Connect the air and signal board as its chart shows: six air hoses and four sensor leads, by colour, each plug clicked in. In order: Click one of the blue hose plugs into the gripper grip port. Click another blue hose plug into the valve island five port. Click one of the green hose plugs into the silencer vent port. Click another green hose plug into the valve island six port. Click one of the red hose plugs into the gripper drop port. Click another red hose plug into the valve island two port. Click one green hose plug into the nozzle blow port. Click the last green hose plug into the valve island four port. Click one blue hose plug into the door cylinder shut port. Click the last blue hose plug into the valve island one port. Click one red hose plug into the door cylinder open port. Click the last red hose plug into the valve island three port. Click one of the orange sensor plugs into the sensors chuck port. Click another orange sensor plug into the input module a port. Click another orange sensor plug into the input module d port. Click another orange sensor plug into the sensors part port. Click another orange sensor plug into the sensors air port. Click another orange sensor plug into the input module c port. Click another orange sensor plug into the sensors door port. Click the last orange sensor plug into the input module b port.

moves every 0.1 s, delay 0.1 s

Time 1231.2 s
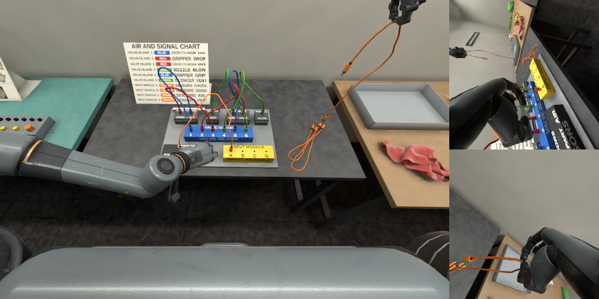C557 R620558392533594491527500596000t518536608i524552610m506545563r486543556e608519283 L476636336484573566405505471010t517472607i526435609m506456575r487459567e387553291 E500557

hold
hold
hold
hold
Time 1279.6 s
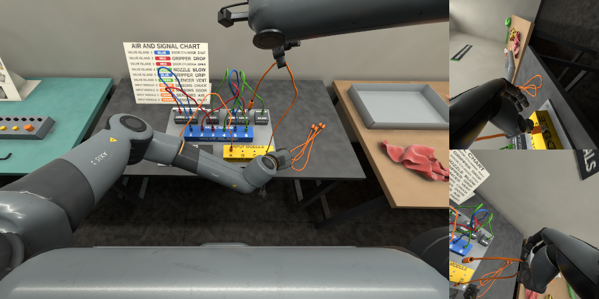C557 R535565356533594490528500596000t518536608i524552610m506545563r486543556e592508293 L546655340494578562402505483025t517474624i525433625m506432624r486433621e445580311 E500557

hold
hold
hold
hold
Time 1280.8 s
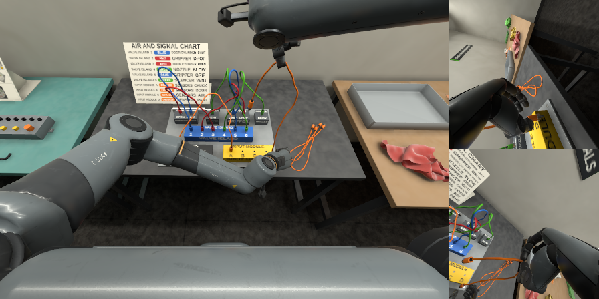C557 R535565356533594490528500596000t518536608i524552610m506545563r486543556e592508293 L546655340494578562402505483025t517474624i525433625m506432624r486433621e445580311 E500557

hold
hold
hold
hold
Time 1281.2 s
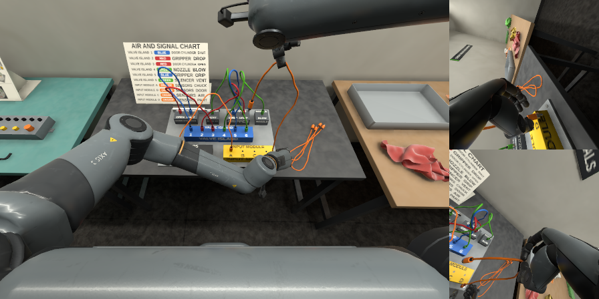C557 R535565356533594490528500596000t518536608i524552610m506545563r486543556e592508293 L546655340494578562402505483025t517474624i525433625m506432624r486433621e445580311 E500557

hold
hold
hold
hold
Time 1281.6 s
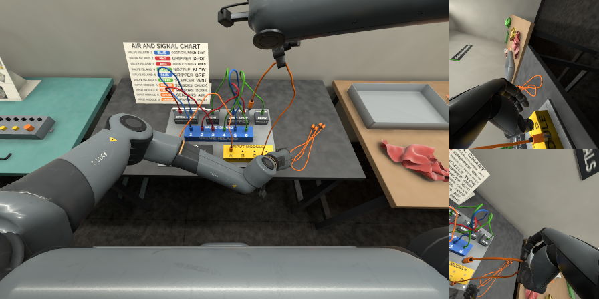C557 R535565356533594490528500596000t518536608i524552610m506545563r486543556e592508293 L546655340494578562402505483025t517474624i525433625m506432624r486433621e445580311 E500557

hold
hold
hold
hold
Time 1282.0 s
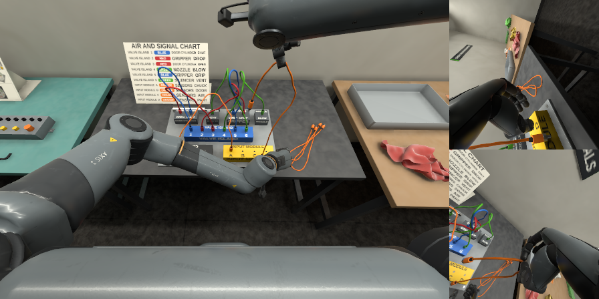C557 R535565356533594490528500596000t518536608i524552610m506545563r486543556e592508293 L546655340494578562402505483025t517474624i525433625m506432624r486433621e445580311 E500557

hold
hold
hold
hold
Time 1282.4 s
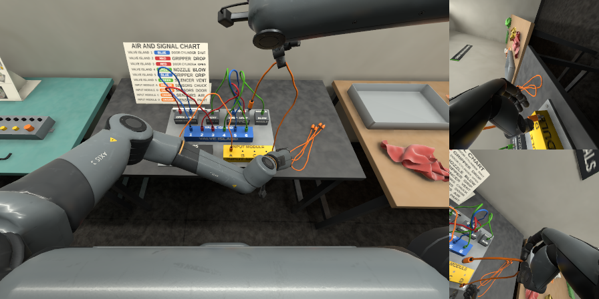C557 R535565356533594490528500596000t518536608i524552610m506545563r486543556e592508293 L546655340494578562402505483025t517474624i525433625m506432624r486433621e445580311 E500557

hold
hold
hold
hold
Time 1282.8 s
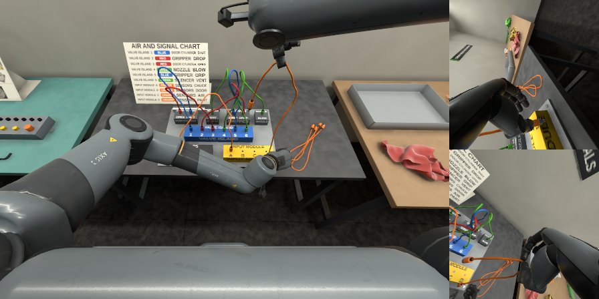C557 R535565356533594490528500596000t518536608i524552610m506545563r486543556e592508293 L546655340494578562402505483025t517474624i525433625m506432624r486433621e445580311 E500557

hold
hold
hold
hold
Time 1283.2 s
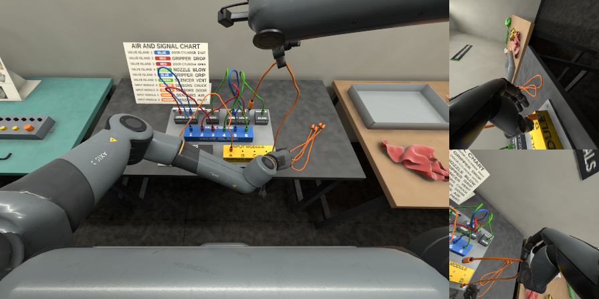C557 R535565356533594490528500596000t518536608i524552610m506545563r486543556e592508293 L546655340494578562402505483025t517474624i525433625m506432624r486433621e445580311 E500557

hold
hold
hold
hold
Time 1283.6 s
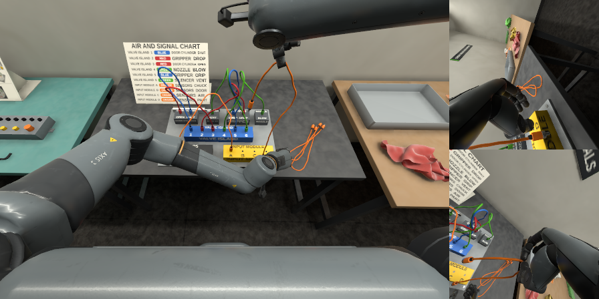C557 R535565356533594490528500596000t518536608i524552610m506545563r486543556e592508293 L546655340494578562402505483025t517474624i525433625m506432624r486433621e445580311 E500557

hold
L500504503
L500507507
L500508508499500500500
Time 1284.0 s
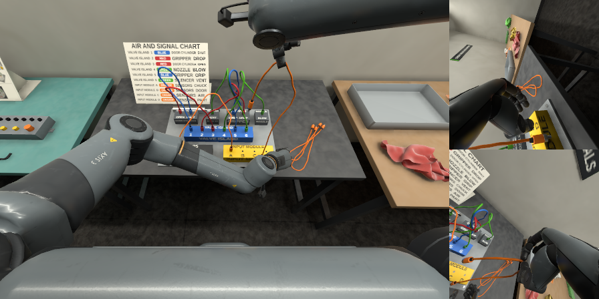C557 R535565356533594490528500596000t518536608i524552610m506545563r486543556e592508293 L546656341493578562402505483025t517474624i525433625m506432624r486433621e445581311 E500557

L499508509
L499507507
L500504505
L500502502
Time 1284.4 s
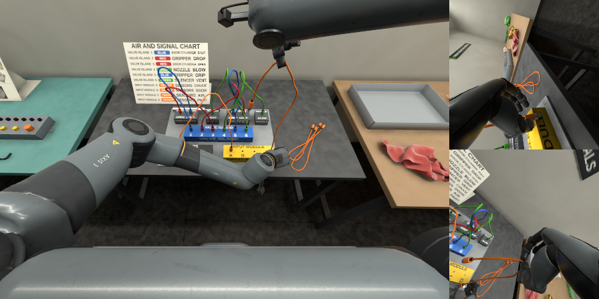C557 R535565356533594490528500596000t518536608i524552610m506545563r486543556e592508293 L546659344493579561402505483025t517474624i525433625m506432624r486433621e445582310 E500557

hold
hold
hold
hold
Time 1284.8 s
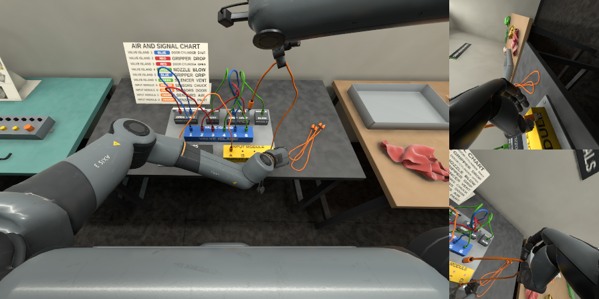C557 R535565356533594490528500596000t518536608i524552610m506545563r486543556e592508293 L546660345493579561402505483025t517474624i525433625m506432624r486433621e446583310 E500557

hold
hold
Lt500497500i500502500m500502500r500503500
Lt500494500i500505500m500504500r500505500
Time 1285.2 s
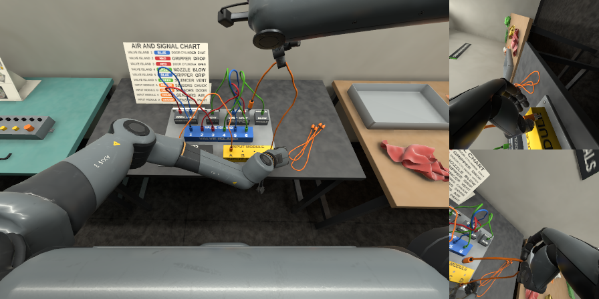C557 R535565356533594490528500596000t518536608i524552610m506545563r486543556e592508293 L546660345493579561402505483025t517474624i525433625m506432624r486433621e446583309 E500557

Lm500504500r500505500
Lt500494500i500505500m500504500r500505500
Lt500495500i500505500m500504500r500505500
Lt500495500i500505500m500504500r500505500
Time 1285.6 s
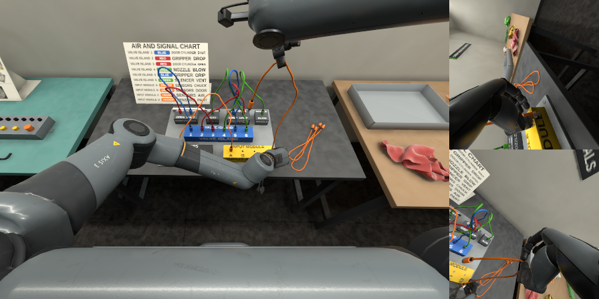C557 R535565356533594490528500596000t518536608i524552610m506545563r486543556e592508293 L546660345493579561402505483014t517468624i525437625m506437624r486438621e446583309 E500557

Lt500495500i500505500m500505500r500505500
Lt500499500i499505500m500500501r500505500
Li499505500m500499500r500506500
Li499506499
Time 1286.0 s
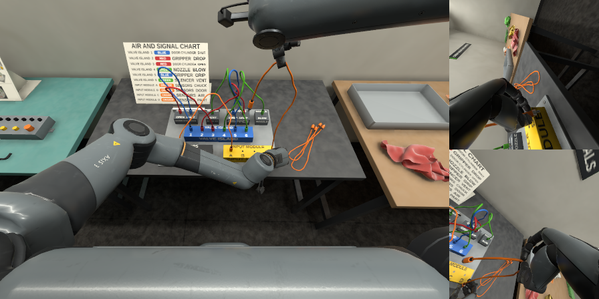C557 R535565356533594490528500596000t518536608i524552610m506545563r486543556e592508293 L546660345493579561402505483007t517465624i524443625m506440625r487444621e446583310 E500557

Lt501487496i500505498m500506498
Lt500490497i500502498m500504499
hold
L500500501
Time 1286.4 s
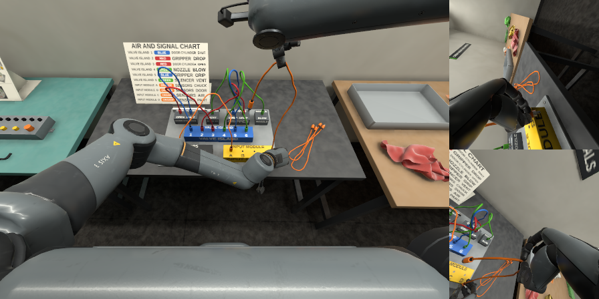C557 R535565356533594490528500596000t518536608i524552610m506545563r486543556e592508293 L546660345494579561402505483001t517462623i524447624m506440625r487448622e446583310 E500557

hold
Lm500503499
hold
hold
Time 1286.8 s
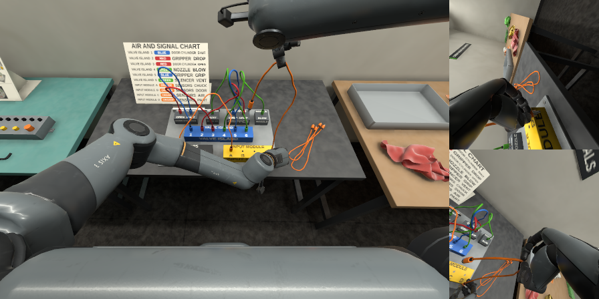C557 R535565356533594490528500596000t518536608i524552610m506545563r486543556e592508293 L546660345493579561402505483001t517461623i524447623m506440625r487447622e446583310 E500557

hold
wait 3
Lt500496499m500502499r500500499
Lt500502500i500496501m500499499r500495500
Lt499509500i501490501m500496499r499492499
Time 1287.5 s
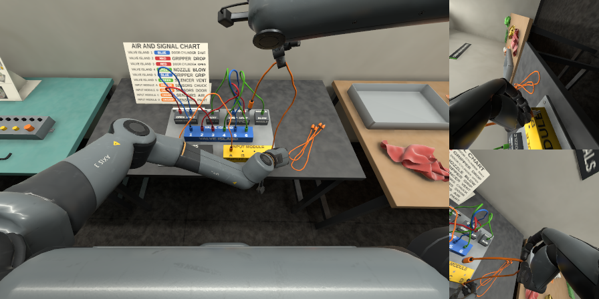C557 R535565356533594490528500596000t518536608i524552610m506545563r486543556e592508293 L546660345493579561402505483001t518461623i524447623m506440625r487446622e446583310 E500557

Lt499511501i501488501m500494500r499492499
Lt499511501r499491499
Lt500506500
Lt500502500
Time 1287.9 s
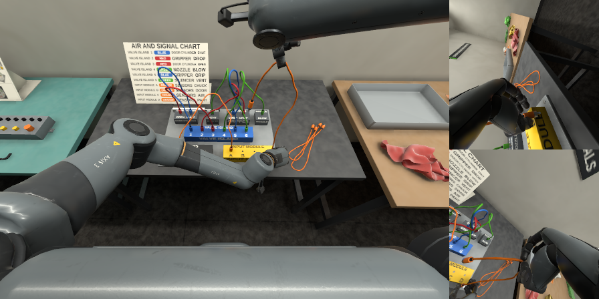C557 R535565356533594490528500596000t518536608i524552610m506545563r486543556e592508293 L546660345493579561402505483020t517472624i525435625m506434625r486436621e446583309 E500557

hold
hold
hold
L500501500
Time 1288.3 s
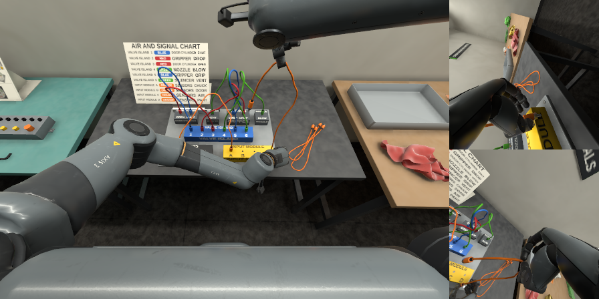C557 R535565356533594490528500596000t518536608i524552610m506545563r486543556e592508293 L546660345493579561402505483022t517473624i525434625m506434625r486434620e446583310 E500557

L500502501
L500503501
hold
hold
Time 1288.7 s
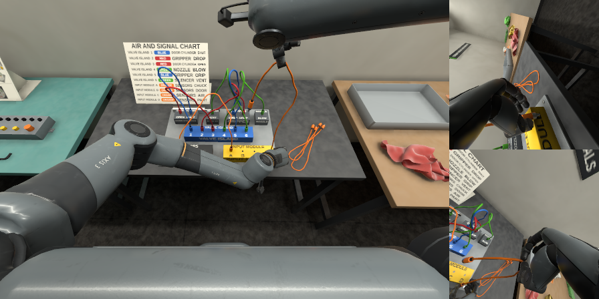C557 R535565356533594490528500596000t518536608i524552610m506545563r486543556e592508293 L546661345493579561402505483022t517473624i525434625m506434625r486434620e446583309 E500557

hold
hold
hold
hold
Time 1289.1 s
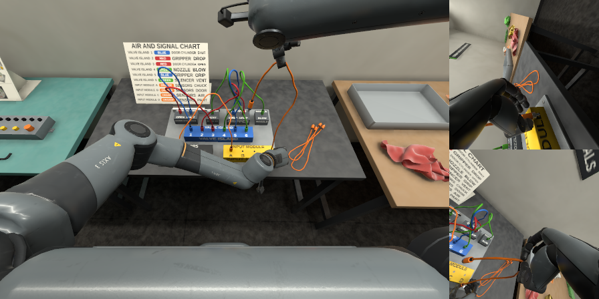C557 R535565356533594490528500596000t518536608i524552610m506545563r486543556e592508293 L546661345493579561402505483022t517473624i525434625m506434625r486434620e446583309 E500557

Lt500494500i500505500m500505500r500504500
hold
Lt500494500m500505500
Lt500495500i500505500m500506500r500504500
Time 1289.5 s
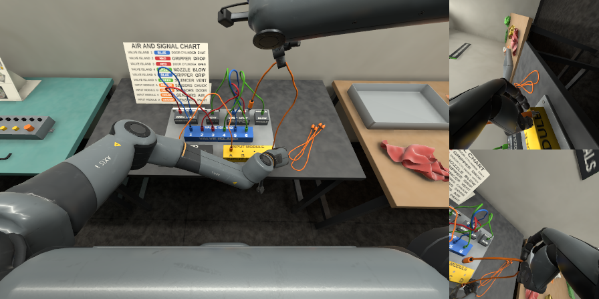C557 R535565356533594490528500596000t518536608i524552610m506545563r486543556e592508293 L546661345493579561402505483013t517468624i525438625m506438625r486437621e446583309 E500557

Lt500495500i500505500m500505500r500504500
Lt500500499i500505500m500501500
Lt500497499i500501500m500502499r500505500
Lt501484494i499507497m500505497r501507500
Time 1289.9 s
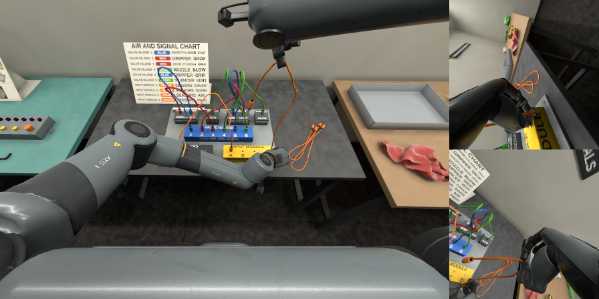C557 R535565356533594490528500596000t518536608i524552610m506545563r486543556e592508293 L546661345493579561402505483009t517467624i524442625m506440625r486441620e446583309 E500557

Lt504470488i499513494m500510496
Lt506462481i498520490m500513494
hold
Lm500515492
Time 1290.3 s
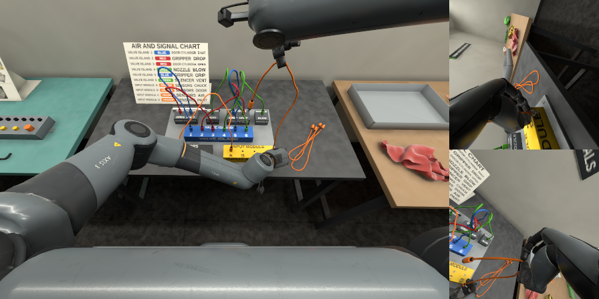C557 R535565356533594490528500596000t518536608i524552610m506545563r486543556e592508293 L546661345494579561402505483004t516462623i524444624m506440626r487448621e446583309 E500557

Lt505470485i499516493m500515493
L499500502500500499500t506467483i499517492m500517492
R500500500
L499500501500500500500
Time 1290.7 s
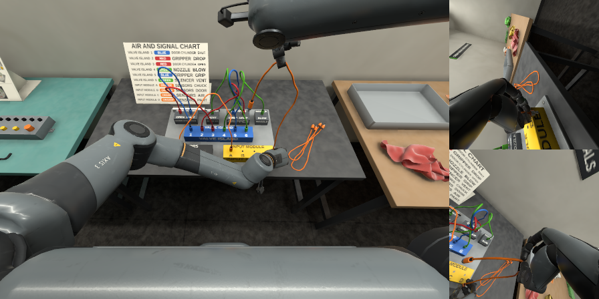C557 R535565356533594490528500596000t518536608i524552610m506545563r486543556e592508293 L546661345494579561402506483003t516462623i524445623m506439626r487448621e446583309 E500557

hold
hold
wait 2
Lt503481492i499509496m500510495
Lt500498500i500501500m500501500
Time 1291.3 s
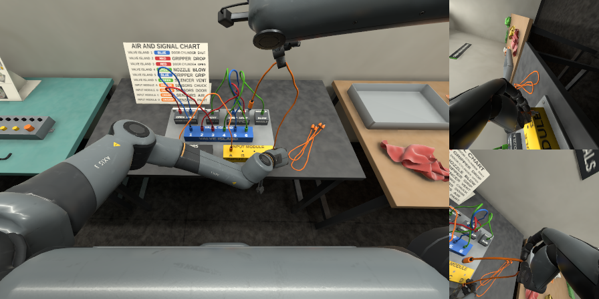C557 R535565356533594490528500596000t518536608i524552610m506545563r486543556e592508293 L546661345494579561402505483003t516462623i524445623m506439626r487448621e445583309 E500557

Lt500501500i500499500m500499500r500499500
Lt500501500i500498500m500499500r500498500
Lt500501499i500498500m500498499r500497500
Lt500501499i500497500m500498499r500496500
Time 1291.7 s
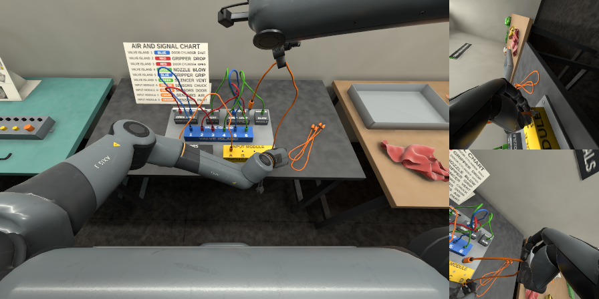C557 R535565356533594490528500596000t518536608i524552610m506545563r486543556e592508293 L546661345494579561402505483007t516465623i524443624m506437626r487447620e445583309 E500557

Lt501508500i501491501m500494499r499489500
Li501489500m500496499r499491500
Li501492501m500498500r499491500
Li500498501m500501500
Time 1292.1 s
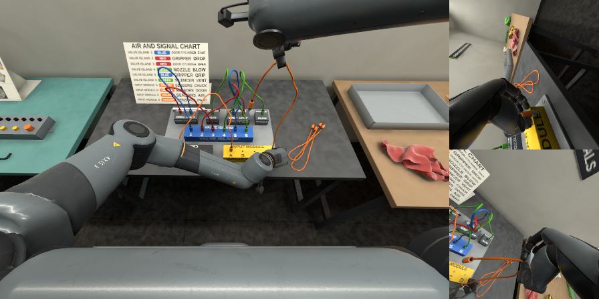C557 R535565356533594490528500596000t518536608i524552610m506545563r486543556e592508293 L546661346494579561402505483019t517470623i525436624m506433625r486438620e445583309 E500557

hold
Li500502500
hold
L500500501
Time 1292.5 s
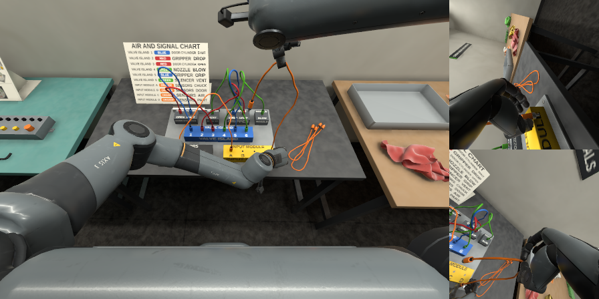C557 R535565356533594490528500596000t518536608i524552610m506545563r486543556e592508293 L546661345494579561402505483022t517473623i525433625m506434625r486434620e445583309 E500557

hold
hold
hold
hold
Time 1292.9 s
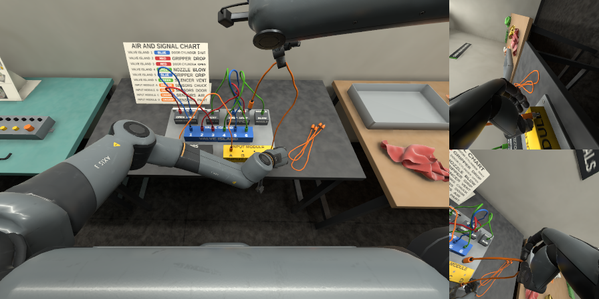C557 R535565356533594490528500596000t518536608i524552610m506545563r486543556e592508293 L546661346494579561402505483022t517473623i525434625m506434625r486434620e445583309 E500557

Lt500496500i500505500m500506499r500504500
hold
Li500505500m500506500
Lt500497500i499505500m500505500r500504500
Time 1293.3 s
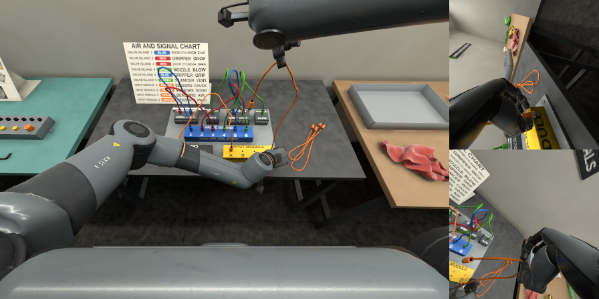C557 R535565356533594490528500596000t518536608i524552610m506545563r486543556e592508293 L546661346494579561402505483016t517470623i525437625m506438624r486436621e445583309 E500557

Lt500497500i500505500m500505500r500504500
Li499506500m500505500
Lt500502500i499506500m500500499r500504500
Lt500494499i500504499m500502499r501507500
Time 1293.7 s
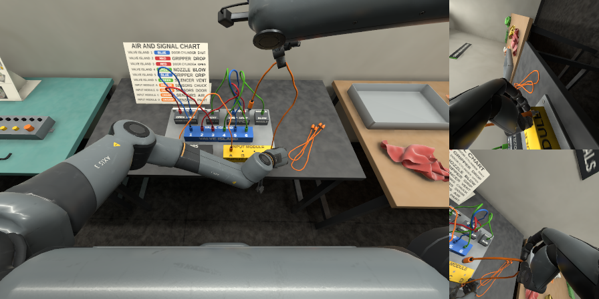C557 R535565356533594490528500596000t518536608i524552610m506545563r486543556e592508293 L546661346494579561402505483009t517469624i524443625m506442625r486441620e445583309 E500557

Lt502479493i499510495m500505497r501507500
Lt504466485i499515492m500509496
Lt504474489i499512494m500508496
Lt504475490i499514494m500510496r500502500
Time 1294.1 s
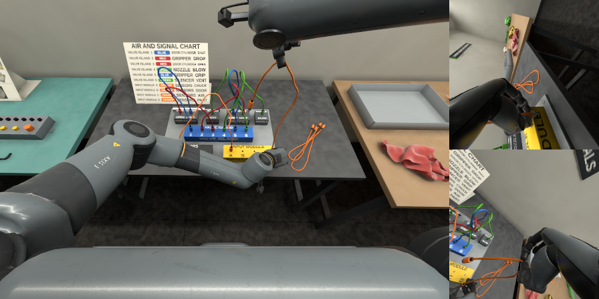C557 R535565356533594490528500596000t518536608i524552610m506545563r486543556e592508293 L546661346494579561402505483006t516466623i524445624m506442625r487448621e445583309 E500557

Lt504477491m500512495
hold
hold
hold
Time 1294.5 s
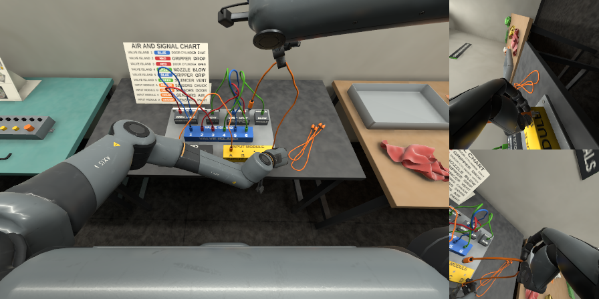C557 R535565356533594490528500596000t518536608i524552610m506545563r486543556e592508293 L546661346494579561402505483005t517465623i524445624m506442625r487449621e445583309 E500557

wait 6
L500500501
hold
hold
Lt504472488i499516493m500513493
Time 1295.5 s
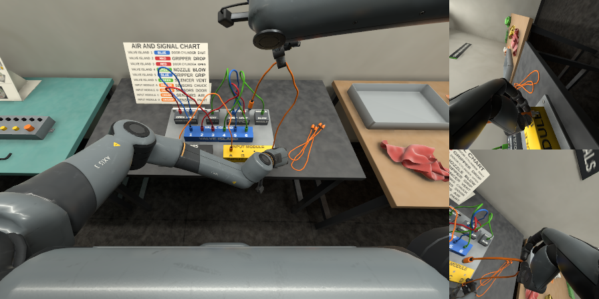C557 R535565356533594490528500596000t518536608i524552610m506545563r486543556e592508293 L546661346494579561402505483005t517465623i524445624m506442625r487450621e446583309 E500557

R501498499 L500496500
R502496497 L500488500501500500500t505469486i499518492m500514493
R502495495 L499483500503499500500e498489506
R501496496 L499483499506498501500i499515493m500515493
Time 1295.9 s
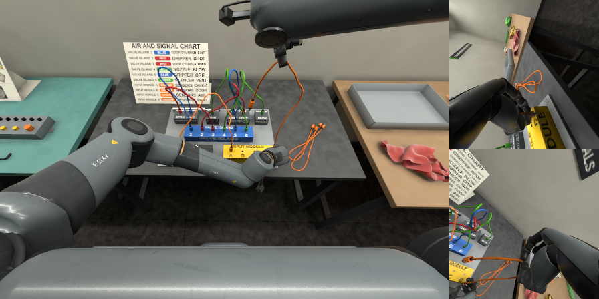C557 R535564355533594490528500596000t518536608i524552610m506545563r486543556e593508292 L546657346494578562402506483004t517465623i524447624m506442625r487450621e445582310 E500557

L498486501508498501500
R498504502 L496491505509498501500
R496511505 L494498508509497501500
R495518506 L493505509507498501500
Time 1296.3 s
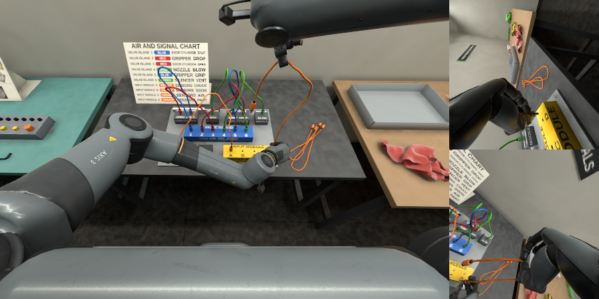C557 R535564356533594490528500596000t518536608i524552610m506545563r486543556e593508292 L544652348491570571402506481003t517464623i524447624m506442625r487450621e445580311 E500557

R496519505 L494509507
R497517504 L496511505
R498513502 L498511502
R499509500 L499510500
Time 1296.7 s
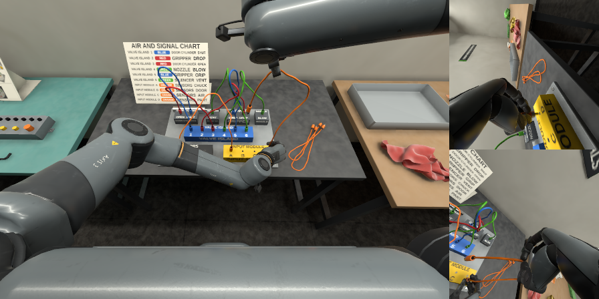C557 R534572357533594490528500596000t518536608i524552610m506545563r486543556e591511295 L542656351489567573402507480003t517464623i524447624m506442625r487450621e445582310 E500557

R500505500 L500506500t505470486m500516492
R500502500
Lt506467484i499516492m500517491
L500502500500500500500
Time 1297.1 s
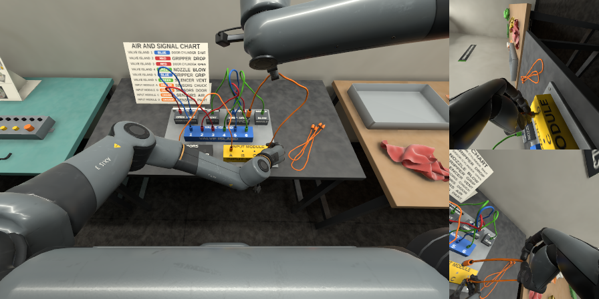C557 R533574358533594490528500596000t518536608i524552610m506545563r486543556e591512296 L542658351489567574402507480003t516464623i524447624m506442625r487450621e445584309 E500557

hold
hold
hold
hold
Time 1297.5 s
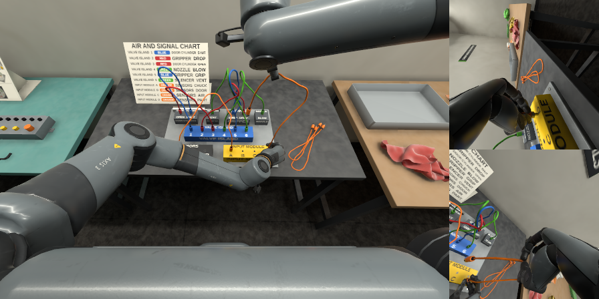C557 R533574358533594490528500596000t518536608i524552610m506545563r486543556e591512296 L542658351490566574402507480003t516464623i524448623m506442625r487450621e445584309 E500557

hold
hold
hold
Li499514494m500518490
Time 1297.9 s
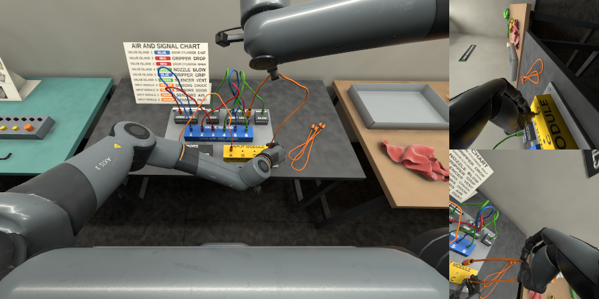C557 R533574358533594490528500596000t518536608i524552610m506545563r486543556e591512296 L542658351490566574402507480003t516464623i524448623m506442625r487450621e445584309 E500557

hold
hold
hold
hold
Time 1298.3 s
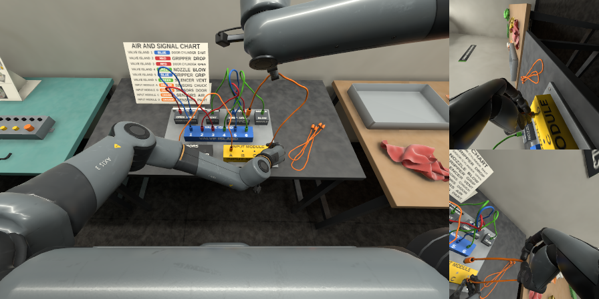C557 R533574358533594490528500596000t518536608i524552610m506545563r486543556e591512296 L542658351490566574402507480003t516464623i524448624m506442625r487450621e445584309 E500557

hold
hold
hold
hold
